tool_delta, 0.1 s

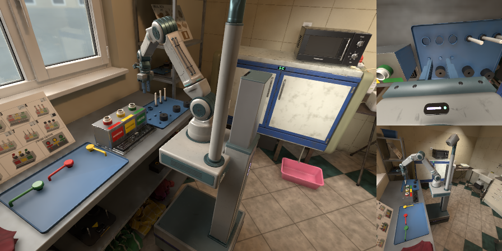R -253 504 1242, 0 100 -1, 46 1 89, 32. Base. Camera 1483, 2 52 85, 100 -5 0

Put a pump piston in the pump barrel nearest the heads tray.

R509551506500500500500 B500500500
